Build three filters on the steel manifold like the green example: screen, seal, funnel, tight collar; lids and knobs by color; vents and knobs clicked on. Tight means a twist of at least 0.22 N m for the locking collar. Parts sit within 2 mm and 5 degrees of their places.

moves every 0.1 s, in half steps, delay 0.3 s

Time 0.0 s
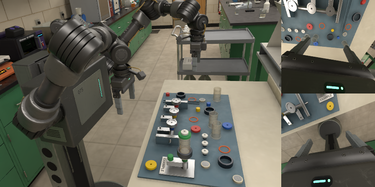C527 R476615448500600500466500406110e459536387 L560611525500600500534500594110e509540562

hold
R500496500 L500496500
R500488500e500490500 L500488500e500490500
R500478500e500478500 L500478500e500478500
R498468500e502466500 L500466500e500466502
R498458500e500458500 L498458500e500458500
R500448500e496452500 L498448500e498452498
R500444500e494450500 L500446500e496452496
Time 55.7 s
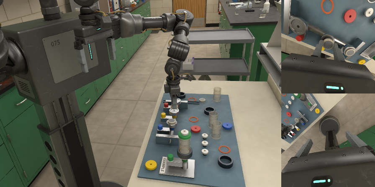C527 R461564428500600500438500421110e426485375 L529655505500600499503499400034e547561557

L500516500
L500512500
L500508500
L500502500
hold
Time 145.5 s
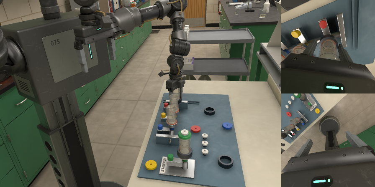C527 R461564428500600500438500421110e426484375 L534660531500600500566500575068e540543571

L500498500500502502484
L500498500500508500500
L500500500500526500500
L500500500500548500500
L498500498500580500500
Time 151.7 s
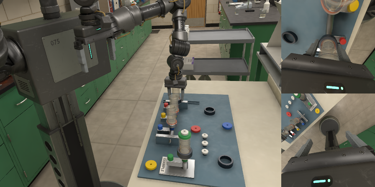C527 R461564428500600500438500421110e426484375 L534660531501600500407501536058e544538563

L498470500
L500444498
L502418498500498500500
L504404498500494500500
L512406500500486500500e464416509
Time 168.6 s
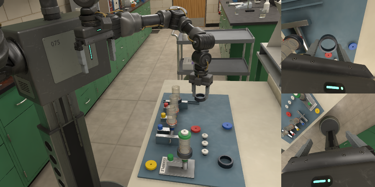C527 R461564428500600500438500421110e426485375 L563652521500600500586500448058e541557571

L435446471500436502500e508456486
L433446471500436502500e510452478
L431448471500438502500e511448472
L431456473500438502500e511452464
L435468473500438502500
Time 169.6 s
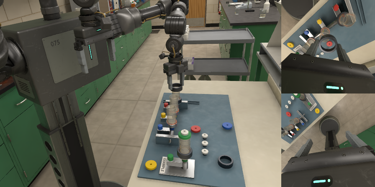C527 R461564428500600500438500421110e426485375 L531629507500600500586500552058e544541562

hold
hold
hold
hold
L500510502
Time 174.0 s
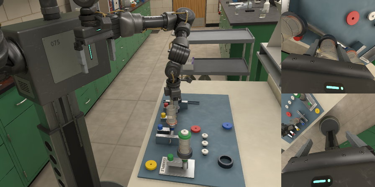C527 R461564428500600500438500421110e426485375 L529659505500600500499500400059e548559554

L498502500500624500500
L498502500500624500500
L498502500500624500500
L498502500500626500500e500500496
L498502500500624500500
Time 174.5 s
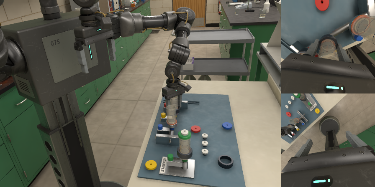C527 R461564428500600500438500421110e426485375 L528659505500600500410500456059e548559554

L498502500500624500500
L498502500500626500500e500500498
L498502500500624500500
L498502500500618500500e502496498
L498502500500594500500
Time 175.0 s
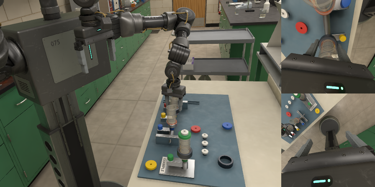C527 R461564428500600500438500421110e426485375 L528659505500600500421500562059e548559554

L498502500500564500500
L498502500500534500500
hold
L498502500500502500500
hold
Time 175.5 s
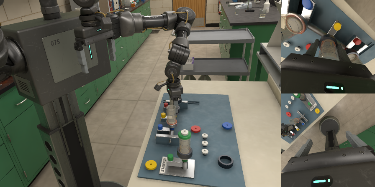C527 R461564428500600500438500421110e426485375 L528659505500600500491500600059e548558554

hold
L500500500
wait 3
L498502500500498500510
L498502500500492500509
L498502500500474500500
L500502500500454500500
L500500500500424500500
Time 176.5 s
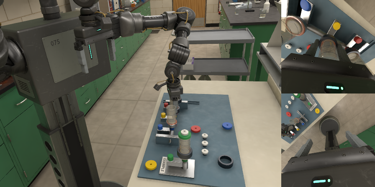C527 R461564428500600500438500421110e426485375 L528659505500600500493500600059e548558554

L500500500500398500500
L500500500498386500500e498498500
L502500500500382500500
L502498500500382500500
L500498500500382500500
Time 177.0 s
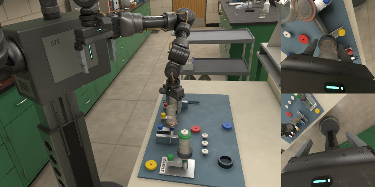C527 R461564428500600500438500421110e426485375 L528659505500600500436500577068e548559554

L498500500500382500500e500502502
L498500500500382500500
L500500500500384500500e500498496
L500500500500382500500
L500500500500382500500
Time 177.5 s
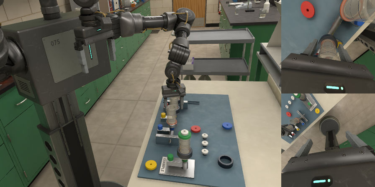C527 R461564428500600500438500421110e426485375 L528659506500600500402500482068e548559555

L500500500500382500500
L500500500500384500500e500498494
L500500500500382500500
L500500500500384500500
L498500500502382500500
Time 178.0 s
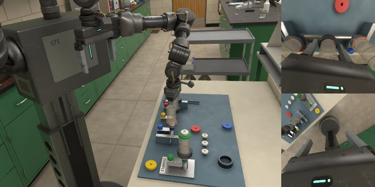C527 R461564428500600500438500421110e427485375 L528659506500600500467500406068e548560555

L500500500502382500500e504496496
L500498498500382500500
L500498498500384500500
L498500500500384500500
L500500500500384500500
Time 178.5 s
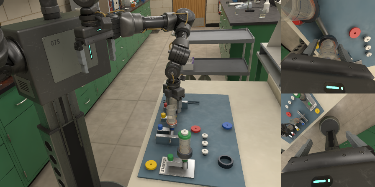C527 R461564428500600500438500421110e426485375 L528659506500600500566500424068e548560554

L500500500500388500500e500500502
L500500500500412500500
L498500500500438500500
L498500500500468500500
hold
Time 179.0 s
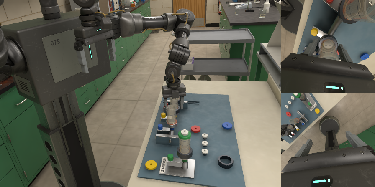C527 R461564428500600500438500421110e426485375 L528659506500600500599500516068e548561555

hold
L500500500500502500484
L500500500500506500500
L500500500500524500500
L498500500500548500500
L498500500500578500500e502494496
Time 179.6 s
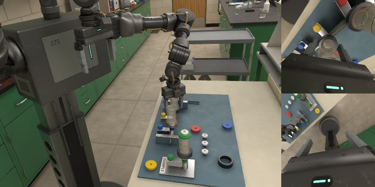C527 R461564428500600500438500421110e426485375 L528659506500600500594500535067e548561555

L498500500500602500500
L498500500500614500504
L498500500500618500500
L498500500500618500500e502494494
L498500500500616500500
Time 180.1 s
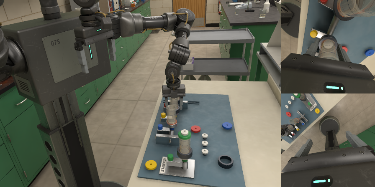C527 R461564428500600500438500421110e426485375 L528659506500600500599500484058e548560555

L498500500500618500500
L498500500500618500500
L498500500500616500500
L498500500500618500500e502494496
L498500500500618500500
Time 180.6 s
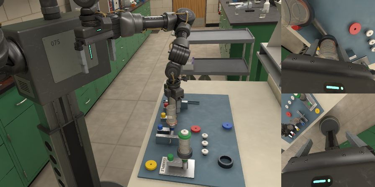C527 R461564428500600500438500421110e426485375 L529660506500600500535500406059e548560555

L498500500500616500500
L498500500500616500500
L498500500500618500500
L498500502500620500500e500496500
L498500502500618500500
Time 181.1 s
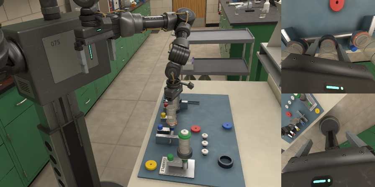C527 R461564428500600500438500421110e426485375 L529660505500600500436500423059e548559554

L498500502500618500500
L500500500500616500500
L500500500500618500500e502496498
L500500500500616500500
L500500500500616500500
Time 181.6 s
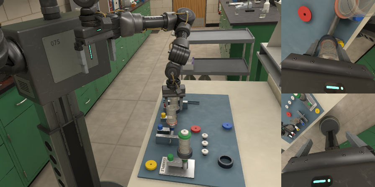C527 R461564428500600500438500421110e426485375 L528660505500600500402500517059e548560555

L500500500500612500500
L500500500500590500500e502496500
L500498500500560500500
L500498500500532500500
hold
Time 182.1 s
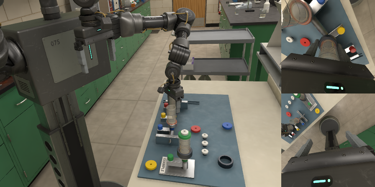C527 R461564428500600500438500421110e426485375 L528660505500600500466500594059e548560555

hold
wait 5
L500496500500498500510
L500496500500494500500
L500496500500476500500
L500496500500452500500
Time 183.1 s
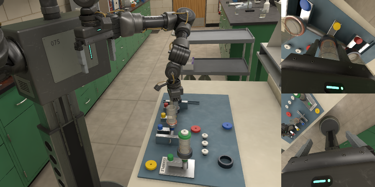C527 R461564428500600500438500421110e426485375 L528660505500600500493500600058e548559554

L498500500500420500500
L498502500500396500500e502496498
L500500500500384500500
L500498500500380498500
L500500500500380500500
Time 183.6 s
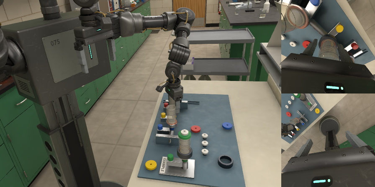C527 R461564428500600500438500421110e426485375 L528659505500600500461500592068e548559555

L500500500500380500500
L500500500500380500500e502496496
L498500500500380500500
L500500500500382500500
L500500500500380500500
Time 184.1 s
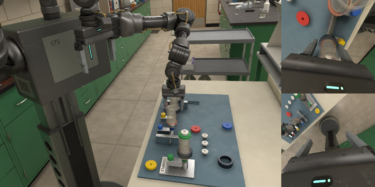C527 R461564428500600500438500421110e426485375 L528659505500600500401500512068e548560555

L500500500500380500500
L500500500502382500500e504498496
L500498500502380500500
L500498498500380500500
L498500500500380500500e500500502
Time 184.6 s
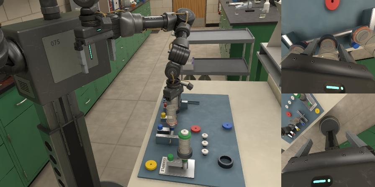C527 R461564428500600500438500421110e426485375 L528660506500600500442500418068e548560555

L500500500500382500500
L500500500500382500500
L498500502500380500500e498500498
L500500500500380500500
L500500498500380500500
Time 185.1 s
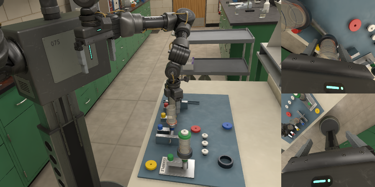C527 R461564428500600500438500421110e426485375 L528659505500600500544500410068e548560555

L500500500500384500500
L498498500500388500500e500498498
L498500500500410500500
L500500500500436500500
L500500500500468500500
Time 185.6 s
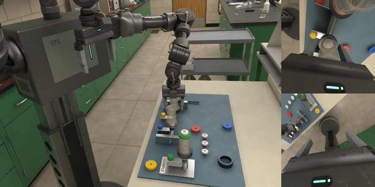C527 R461564428500600500438500421110e426485375 L528659505500600500600500495068e548561555

hold
hold
L500500500500500500500
hold
hold
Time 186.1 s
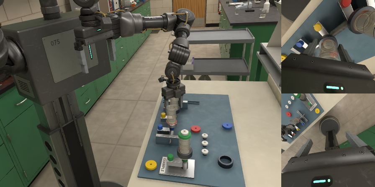C527 R461564428500600500438500421110e426485375 L528659506500600500590500543068e548560555

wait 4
L500500500500502500483
L500500500500508500500
L500500500500524500500
L498500500500546500500
L498500500500578500500
L498500500500604500500e502494496
L498500500500616500500
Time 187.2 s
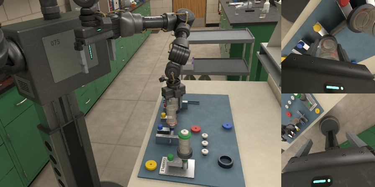C527 R461564428500600500438500421110e426485375 L528660506500600500593500536058e548560555

L498500500500618500500
L498500500500620500500
L498500500500620500500e500498492
L498500500500620500500
L498500500500620500500
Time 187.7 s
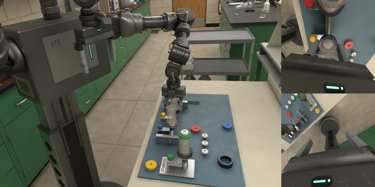C527 R461564428500600500438500421110e426485375 L528660506500600500587500451058e548560555

L498500500500620500500
L498500500500620500500e500500496
L498500500500620500500
L498500500500620500500
L498500500500620500500e502496500
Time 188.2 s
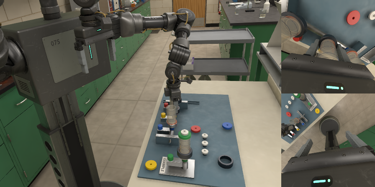C527 R461564428500600500438500421110e426485375 L529660505500600500498500400058e548560555

L498500500500620500500
L498500500500618500500
L498500500500620500500e500500500
L498500500500618500500
L498500500500620500500e500498498
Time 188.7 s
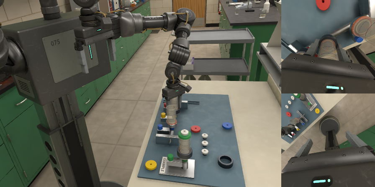C527 R461564428500600500438500421110e426485375 L528660505500600500412500453058e548560554

L498500500500620500500
L500500500500620500500
L500500500500616500500e502496502
L500500500500614500500
L500500500500592500500
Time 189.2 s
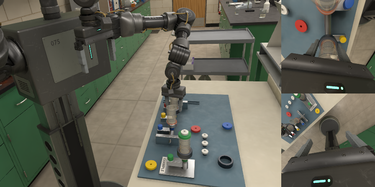C527 R461564428500600500438500421110e426485375 L528660505500600500417500556058e548559554

L500500500500564500500
L500500500500532500500
hold
hold
hold
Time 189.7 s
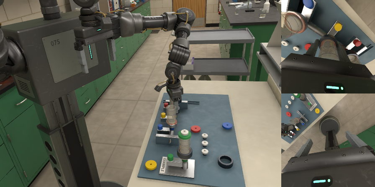C527 R461564428500600500438500421110e426485375 L528660505500600500488500599058e548559554

L500500500500498500510
L500500500500494500500
L500500500500474500500
L500500500500452500500e502494498
L500500500500420500500
L500498500500394500500
